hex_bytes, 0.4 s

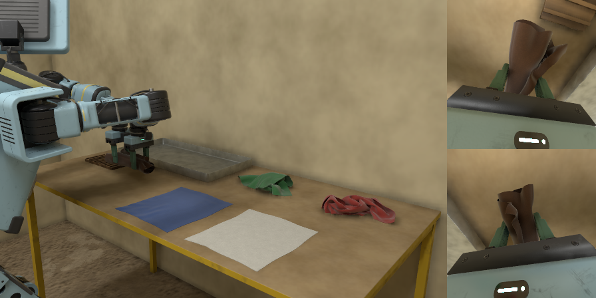R -327 492 1601, 0 100 1, -64 0 -77, 50. L -418 490 1677, 1 100 -1, 64 0 77, 50. Base. Camera 1366, 0 26 97, 100 -1 0

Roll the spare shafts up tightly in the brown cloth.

8007757ED7E480780F9697FC8957E47FC80D821969800800800
